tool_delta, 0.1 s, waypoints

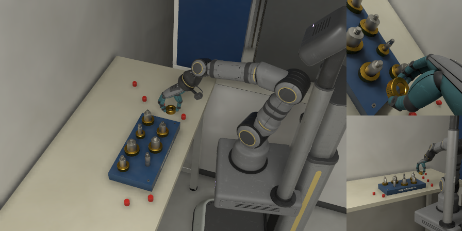R 13 999 1082, 0 100 1, -100 0 5, 32, tips 13 16 104, 20 60 105, 5 61 105. Base. Camera 1118, 2 69 72, 100 -2 0

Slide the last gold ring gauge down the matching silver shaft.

R562520483500501478486t501516497i499492498m501492497
